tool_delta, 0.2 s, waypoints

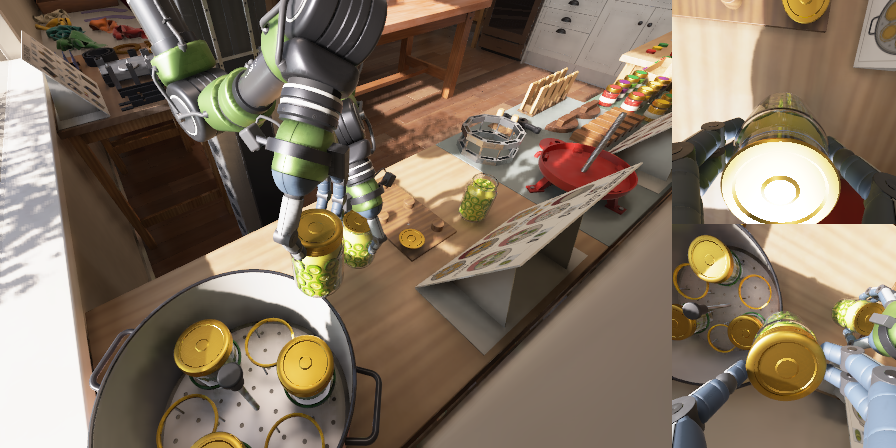R -34 299 272, 0 100 1, 43 -1 90, 65, tips 0 -40 144, 12 41 146, -12 42 146. L 42 499 431, 0 100 1, 58 1 -82, 70, tips 0 43 145, 12 -44 147, -12 -45 147. Base. Camera 641, -1 73 68, 100 2 0

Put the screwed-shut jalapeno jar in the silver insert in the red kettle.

R483423495501500527485t500531492i500474496m500473495 L456507518499499508485t500468492i500526496m500527496 B500500500
